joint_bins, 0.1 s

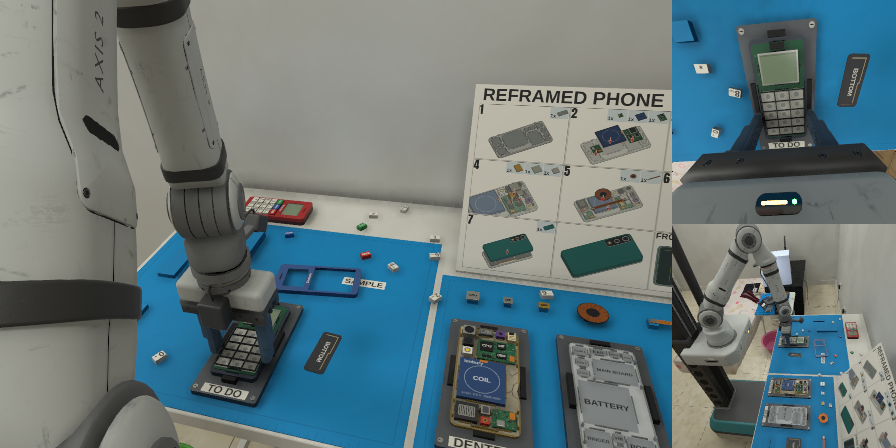R joints -19 35 135 -1 9 18, 405 116 29, 2 0 -100, 2 -100 0, 64. Torso joints 537. Camera 0 -168 518, 80 27 -54, 29 -96 -6

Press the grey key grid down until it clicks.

129 127 126 131 131 125 148 128
